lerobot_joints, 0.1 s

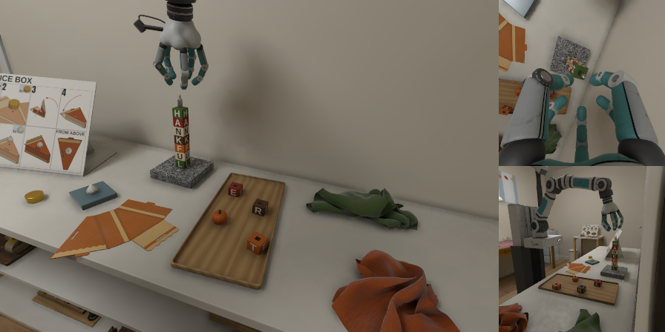R joints 13 29 74 12 66 22, 713 -103 314, 23 13 -96, 77 -63 9, 53, tips 0 -35 146, 32 -10 147, 20 28 147, -20 28 146, -33 -11 147. Torso joints 619. Base. Camera 34 -447 431, 87 17 -45, 23 -97 7
{"j1.pos": 13.0, "j2.pos": 29.3, "j3.pos": 74.3, "j4.pos": 11.6, "j5.pos": 65.6, "j6.pos": 21.8, "grip.pos": 33, "thumb_x.pos": 0.0, "thumb_y.pos": -34.6, "thumb_z.pos": 146.5, "index_x.pos": 32.4, "index_y.pos": -10.5, "index_z.pos": 147.0, "middle_x.pos": 20.1, "middle_y.pos": 27.8, "middle_z.pos": 146.9, "ring_x.pos": -20.3, "ring_y.pos": 27.6, "ring_z.pos": 146.4, "little_x.pos": -32.7, "little_y.pos": -10.6, "little_z.pos": 147.0, "t1.pos": 619.4, "forward.pos": 0.0, "left.pos": 0.0, "turn_left.pos": 0.0}

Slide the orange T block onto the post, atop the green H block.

{"j1.pos": 15.8, "j2.pos": 23.3, "j3.pos": 83.3, "j4.pos": 10.0, "j5.pos": 59.3, "j6.pos": 26.1, "grip.pos": 33, "thumb_x.pos": 0.0, "thumb_y.pos": -34.6, "thumb_z.pos": 146.4, "index_x.pos": 31.6, "index_y.pos": -10.4, "index_z.pos": 147.0, "middle_x.pos": 20.1, "middle_y.pos": 28.0, "middle_z.pos": 146.8, "ring_x.pos": -20.5, "ring_y.pos": 27.8, "ring_z.pos": 146.4, "little_x.pos": -32.9, "little_y.pos": -10.7, "little_z.pos": 147.0, "t1.pos": 619.3, "forward.pos": -0.1, "left.pos": -0.1, "turn_left.pos": 0.0}
